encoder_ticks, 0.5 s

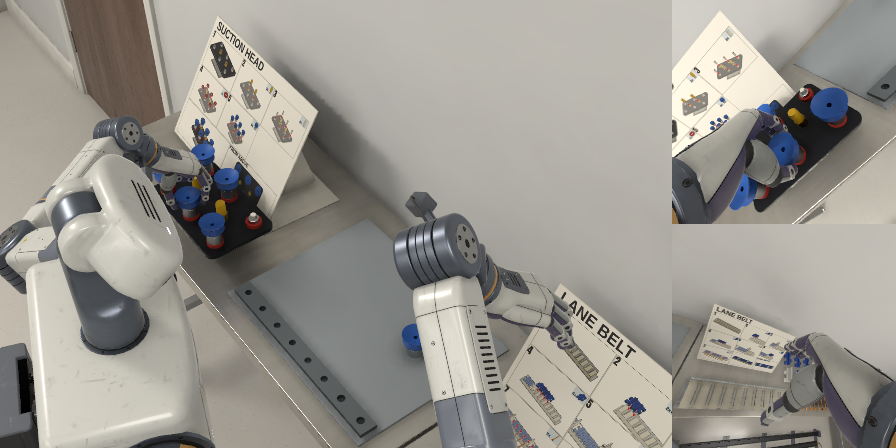R joints 101 34 -58 110 -106 112 -114, 500 -115 519, 0 0 -100, 100 0 0, 96, tips 15 -12 123, 21 106 124, 4 106 125, -13 107 122, -28 104 102. L joints -43 38 66 85 81 -68 -48, 196 707 98, 0 0 -100, -99 -13 0, 38, tips 13 -20 125, 24 -73 126, 7 -72 126, -10 -43 56, -22 -42 51. Torso joints 840. Base. Camera 122 -775 1445, 18 69 -70, 96 -28 -3
3191,2429,1390,3294,838,3324,756,96,15,-12,123,21,106,124,4,106,125,-13,107,122,-28,104,102,1554,2482,2794,3010,2969,1277,1505,38,13,-20,125,24,-73,126,7,-72,126,-10,-43,56,-22,-42,51,840,0,0,2048

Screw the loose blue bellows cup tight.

3191,2431,1391,3295,838,3324,756,96,15,-12,123,21,106,124,4,106,125,-13,107,122,-28,104,102,1548,2441,2793,3093,2846,1337,1732,45,13,-15,125,24,-78,126,7,-78,126,-10,-43,56,-22,-42,50,840,0,0,2048
